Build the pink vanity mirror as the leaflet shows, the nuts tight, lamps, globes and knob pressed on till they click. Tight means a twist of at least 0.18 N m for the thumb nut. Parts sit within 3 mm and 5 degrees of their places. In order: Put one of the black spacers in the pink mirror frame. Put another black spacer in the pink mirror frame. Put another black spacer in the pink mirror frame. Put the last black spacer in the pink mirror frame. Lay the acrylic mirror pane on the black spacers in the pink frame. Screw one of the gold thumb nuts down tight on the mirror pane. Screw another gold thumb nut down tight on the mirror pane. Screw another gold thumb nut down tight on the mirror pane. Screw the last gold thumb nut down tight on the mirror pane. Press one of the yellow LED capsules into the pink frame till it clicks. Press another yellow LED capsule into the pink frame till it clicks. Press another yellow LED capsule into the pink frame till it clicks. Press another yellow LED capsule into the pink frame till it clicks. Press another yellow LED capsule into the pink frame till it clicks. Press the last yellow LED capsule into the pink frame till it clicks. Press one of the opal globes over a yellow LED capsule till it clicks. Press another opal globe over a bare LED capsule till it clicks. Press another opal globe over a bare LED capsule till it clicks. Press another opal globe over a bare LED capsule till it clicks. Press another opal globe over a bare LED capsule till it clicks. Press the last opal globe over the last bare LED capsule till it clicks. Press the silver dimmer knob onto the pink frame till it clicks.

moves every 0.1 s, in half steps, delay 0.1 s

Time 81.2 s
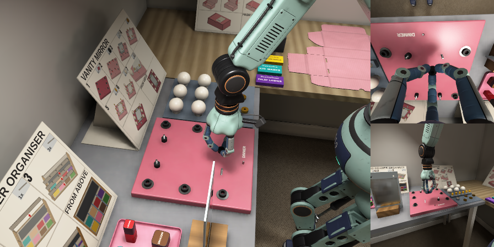C543 R525685418500600501435501424012t500487646i512507646m487507647e577553427

R502528484498498499500
R502516494
hold
hold
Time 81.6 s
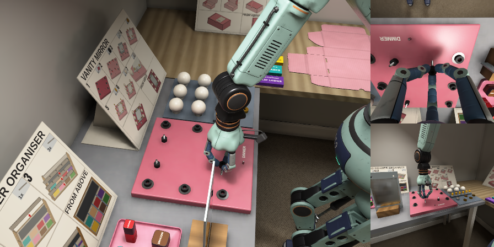C543 R526691413500600500436500423012t500487646i512507646m487507647e574557424

R499500502
hold
hold
R500502500
R500504500
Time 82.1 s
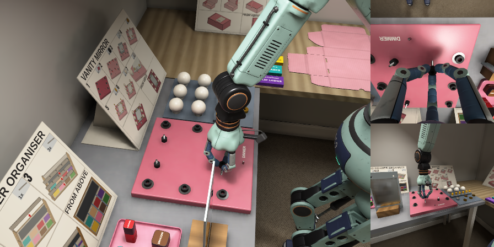C543 R526691413500600500436500423012t500487646i512507646m487507647e574557424

R500508500
R500510500
R500512500
R500510500
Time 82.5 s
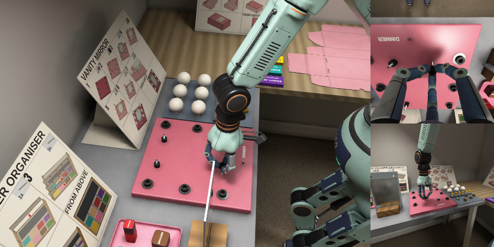C543 R526692413500600500436500423012t500487646i512507646m487507647e573558424

R500510500
R500510500
R500512500
R500512500
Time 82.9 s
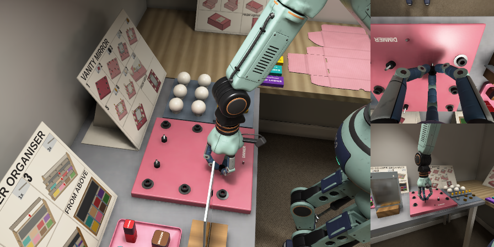C543 R526695413500600500436500423012t500487646i512507646m487507647e572559424

R500512500
R500510500
R500510500
R500510500
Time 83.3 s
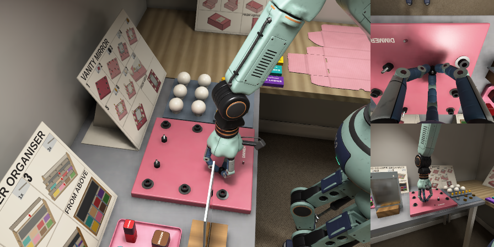C543 R526697413500600500436500423012t500487646i512507646m487507647e570561424

R500512500
R500512500
R500508500
hold
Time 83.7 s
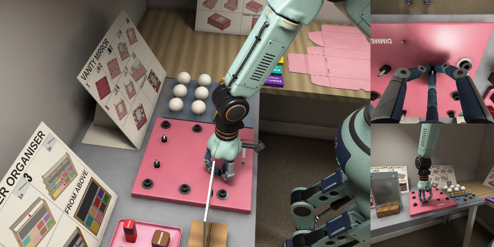C543 R526700413500600500436500423012t500487646i512507646m487507647e569562423

hold
Rt500505498i492496497m510495495
Rt500502499i497499499m503498498
Rt500499500i501501500m499500500
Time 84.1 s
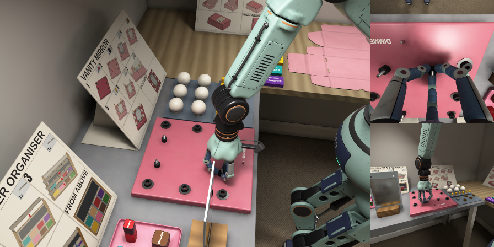C543 R526700413500600500436500423012t500487646i512507646m487507646e568562423

Rt500497500i503502500m497502500
Rt500495500i504503500m496502500
Rt500493500i506503500m495503500
Rt500495500i504502500
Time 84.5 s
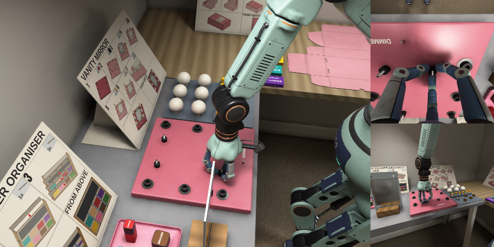C543 R526700413500600500436500423018t500484646i515509646m485509647e568562423

Rm498501500
hold
R500490500
R500476500t500494500i506503500m495503500
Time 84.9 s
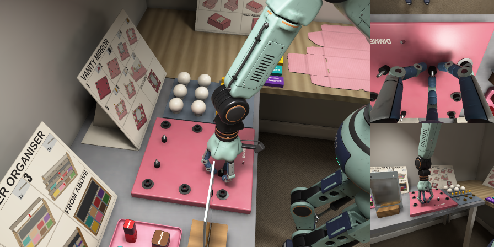C543 R526700413500600500436500423026t500479646i518511646m481511647e568562423

R500458500t500482500i516509500m484509500
R503444499499500502500t500471500i525514500m475515500
R511440493494504511500t500464500i532518500m468519500
R520442486486508521500t500461500i535520500m466520500
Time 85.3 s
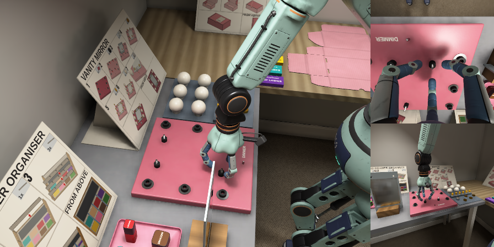C543 R526691413499600500436499423056t500463647i531518647m469518647e574557424

R530448468482510532500t500466499i531518499m469518499
R534458453480510539500t500479500i520512499
R533468444481508540500
R528472440486504540500t500498500
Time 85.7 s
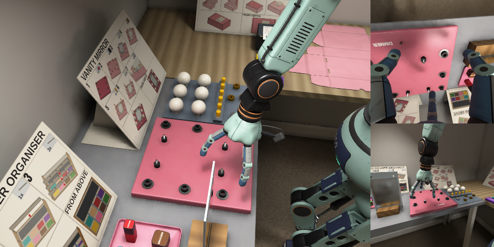C543 R531680406477597489434476429142t500420647i568539647m432540647e588545426

R525474435492502540500
R523476430497500539500
R519480430500496540500
R517482429503494539500
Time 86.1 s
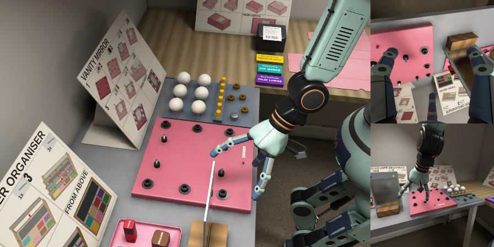C543 R536674393448584485443453432142t500418647i571541647m429541646e596541421

R515482429509494541500
R512486430512496543500
R508488429514496545500
R503488427517498548500
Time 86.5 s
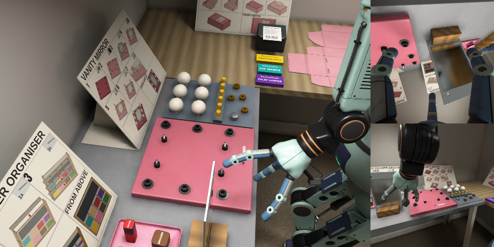C543 R538670378426566487462444426142t500418647i571541647m429541646e595545406

R496492427520502552500
R489494428520508556500
R480498436520516558500
R476502447517524559500
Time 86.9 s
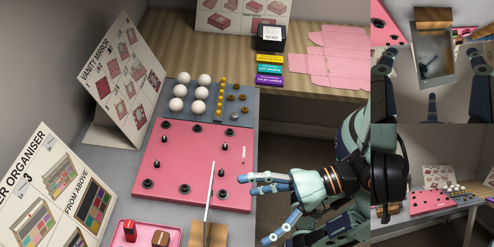C543 R537667363406535496483445418142t500418647i571541647m429541646e594559381

R479504463514524550500
R484506479508522537500
R490504492503514522500
hold
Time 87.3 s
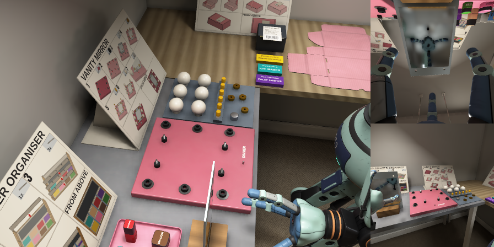C543 R532666355401499515487450414142t500418647i571541647m429541646e593581363

hold
hold
hold
Rt500496498i504502498m496502498
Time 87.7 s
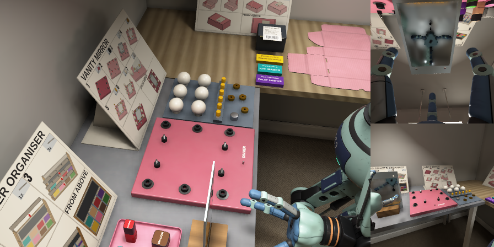C543 R532666355402496517487450414142t500418647i571541647m429541646e592584362

Rt500486492i512507493m488507493
Rt500478485i520511486m480511486
Rt500478483i521512484m479512484
Rt500485487
hold
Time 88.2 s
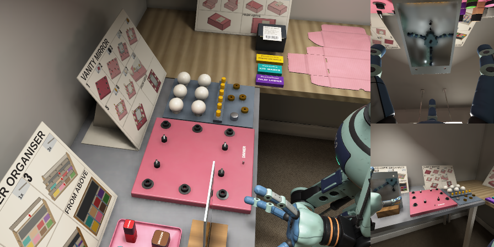C543 R532666355402496517487450414142t500398634i587550636m412551636e592584362

Ri503502497
hold
R496500501t500504503i497498502m504498502
R483498505t500502502m503498503
